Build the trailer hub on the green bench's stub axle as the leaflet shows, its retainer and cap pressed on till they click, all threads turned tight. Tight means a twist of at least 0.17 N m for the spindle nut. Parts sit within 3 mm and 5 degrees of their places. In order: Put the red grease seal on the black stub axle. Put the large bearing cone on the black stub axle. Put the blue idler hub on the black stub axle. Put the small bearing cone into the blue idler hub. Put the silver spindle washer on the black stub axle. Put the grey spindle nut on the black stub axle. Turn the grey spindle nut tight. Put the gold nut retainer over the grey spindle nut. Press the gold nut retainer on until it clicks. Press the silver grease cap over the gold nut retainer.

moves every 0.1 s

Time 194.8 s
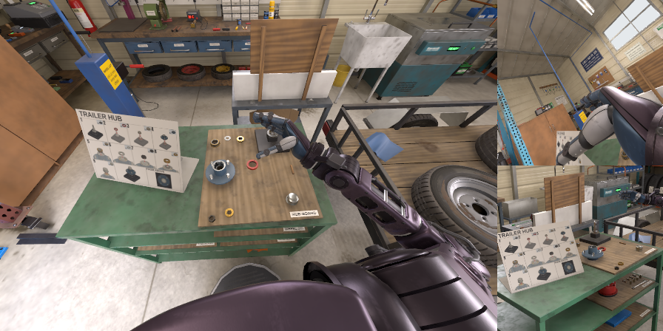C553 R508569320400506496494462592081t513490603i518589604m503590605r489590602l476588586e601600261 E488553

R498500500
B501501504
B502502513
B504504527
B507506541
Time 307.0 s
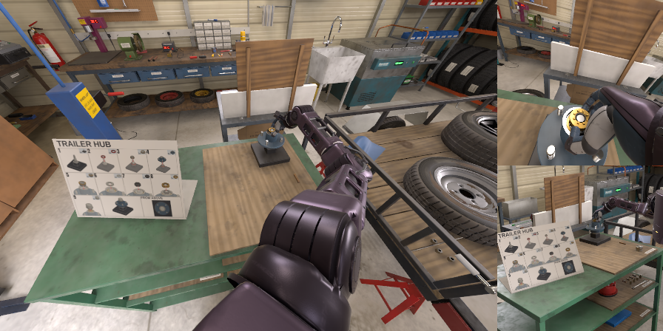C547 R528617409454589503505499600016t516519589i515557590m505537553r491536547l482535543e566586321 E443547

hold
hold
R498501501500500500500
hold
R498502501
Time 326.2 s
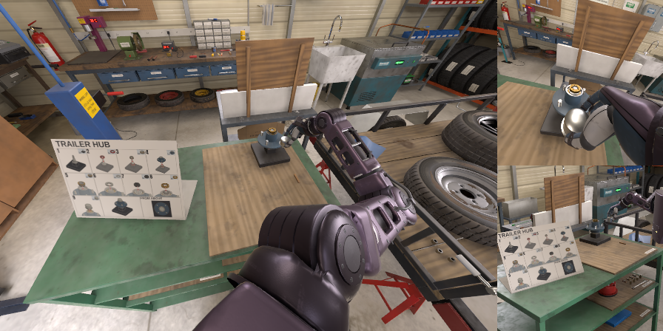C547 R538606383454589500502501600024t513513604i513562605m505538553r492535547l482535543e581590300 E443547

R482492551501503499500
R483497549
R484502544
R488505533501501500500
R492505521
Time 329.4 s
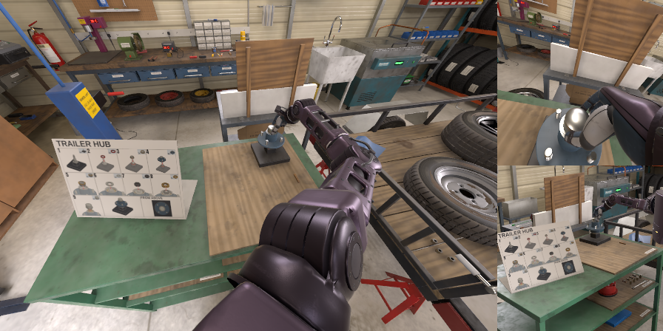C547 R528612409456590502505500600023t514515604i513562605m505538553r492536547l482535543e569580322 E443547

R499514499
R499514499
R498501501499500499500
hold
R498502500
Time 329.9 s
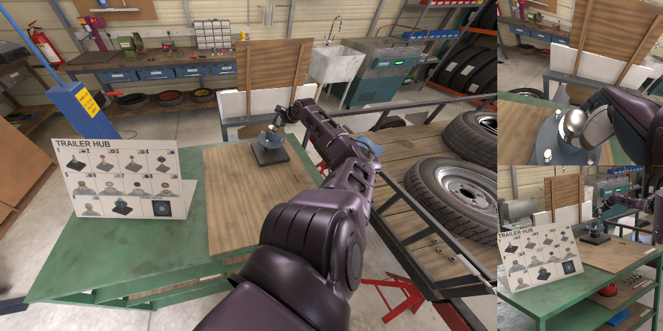C547 R528612409456590502505500600024t514513605i513561605m505538553r492536547l482535543e568580321 E443547

hold
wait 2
R499502498499500499500
R499500498
R499499498t502538486i505465485
R499497498499500500500
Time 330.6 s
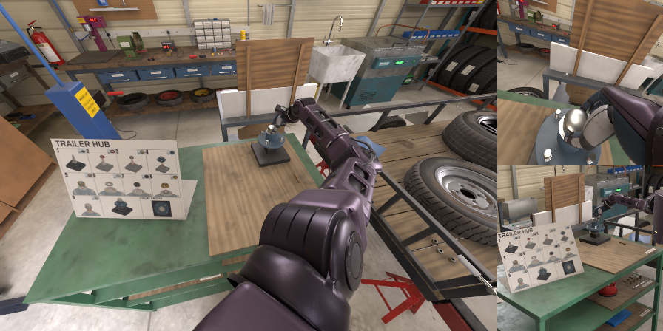C547 R529612408457590501505501600024t514513605i513561605m505538553r492536547l482535543e569580320 E443547

R499496498
R499495499
R499494498
hold
hold
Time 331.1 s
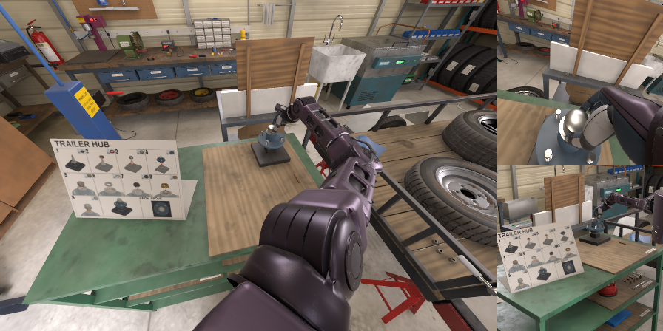C547 R529611408457590501505502600024t513514605i513561605m505538553r492536547l482535543e569580320 E443547

R500498498
Rt505538486
R500498498
hold
hold
hold
R499499498500500500500
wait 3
R499499499500500500500
hold
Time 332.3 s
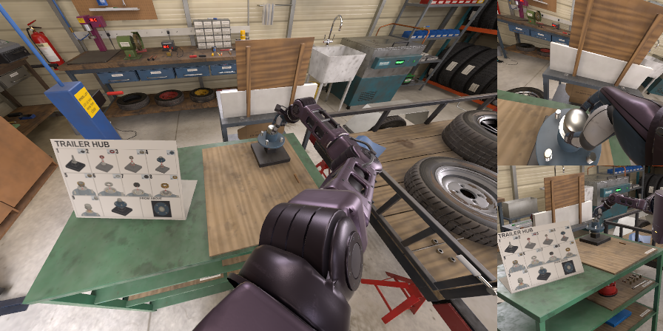C547 R528612408456590501505501600024t514514605i513561605m505538553r492536547l482535543e569580320 E443547

hold
hold
Rt503529491i504472490
Rt501511498i501490498
Rt500499500i499501500
Rt498497500i497503500
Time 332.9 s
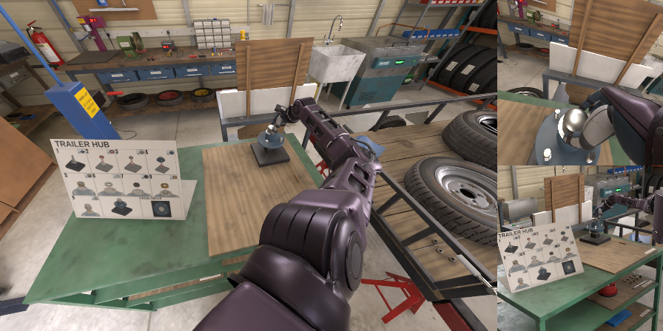C547 R528612408456590501506501600026t515512605i514562605m505538553r492536547l482535543e568580320 E443547

Rt499496500i499505500
Rt499488499i499514499m500499504r500500503l500499501
Rt499491500i499511500m500500505r500499503l500498505
Rt499495500i499506500m500500505r500498506l500499504
R500498498t500501500m500500505r500500504
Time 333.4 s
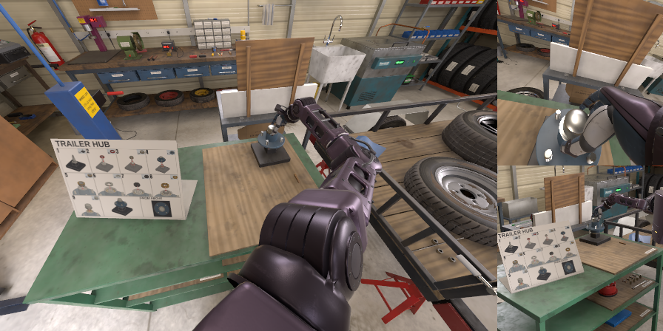C547 R528612408456590501505501600043t513502604i513576605m505538557r492535550l482533547e569580320 E443547

R503491498t500502500i500499500m500499504r500500503l500500501
R507482499m500499503r500500502l500500501
R514471503l500500501
R521464508m500500501r500500502l500500501
R530464514r500500501l500500501
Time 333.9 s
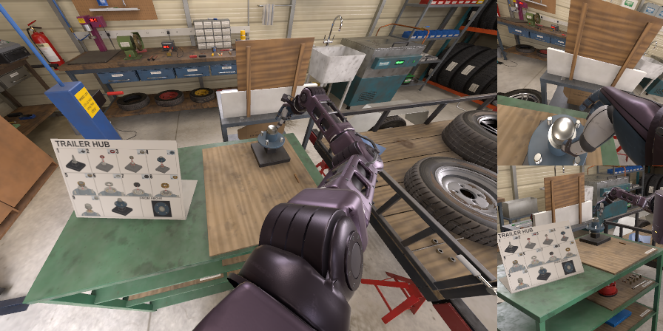C547 R534601410456590501505501600040t513504604i512574605m505537562r492534554l482533548e569577322 E443547

R535470519
R538478522r500499501l501500501
R536486521499500499500
R526493515
R514499507500500499500
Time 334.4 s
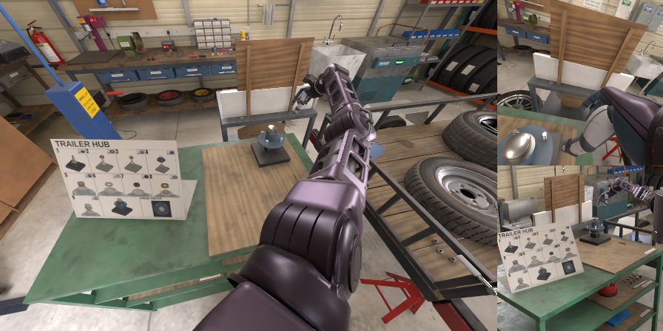C547 R552591420455590499504503600040t513504604i513574605m505537562r492533556l482533549e560561331 E443547

R510502503e481476512
R509499502501501499500e483481510
R506494502
R499498499501501500500
hold
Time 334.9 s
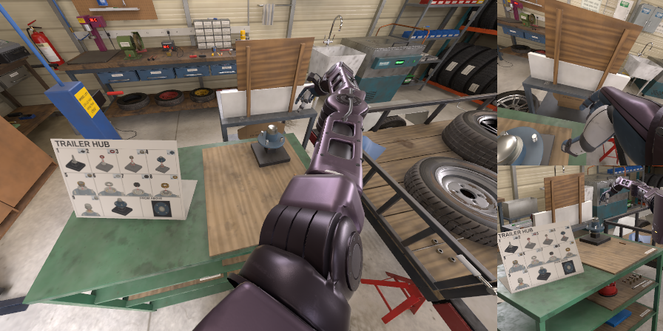C547 R555591422456590501505502600040t513504604i513574605m505537562r492533556l482533549e554554334 E443547

R499500497
hold
hold
hold
hold
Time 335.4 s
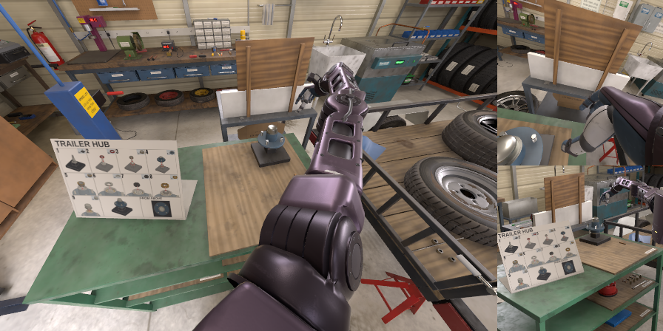C547 R556591422456590501506502600040t513504604i513574605m505537562r492533556l482533549e554554334 E443547

hold
hold
hold
hold
hold
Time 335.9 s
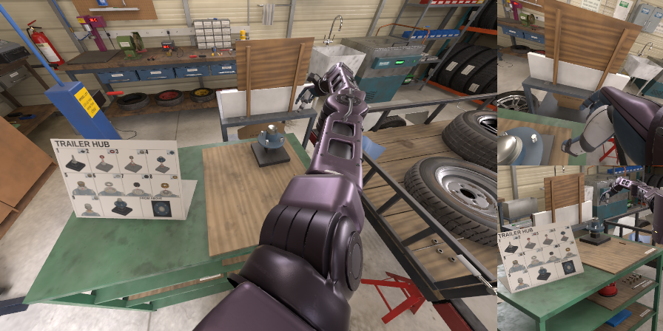C547 R555591422456590501506502600040t513504604i513574605m505537562r492533556l482533549e554554334 E443547

done
